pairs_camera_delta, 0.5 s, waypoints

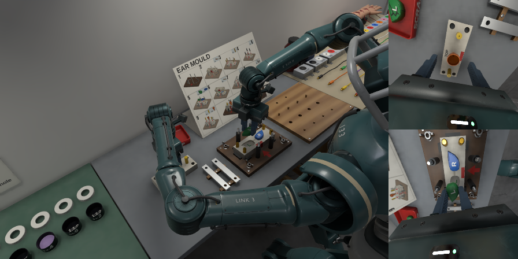R 192 1 941, 10 72 68, 73 41 -54, 26. L -76 108 914, 11 72 68, 60 50 -62, 74. Base. Camera 751, -10 -73 -67

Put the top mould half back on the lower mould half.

R: position x=+3 y=+23 z=+22 rotation rx=+1.4 ry=+10.0 rz=+9.1 grip=-25 | L: position x=+0 y=+0 z=+0 rotation rx=-0.1 ry=+0.1 rz=+0.0 | base forward=+0 left=+0 turn_left=+0.0
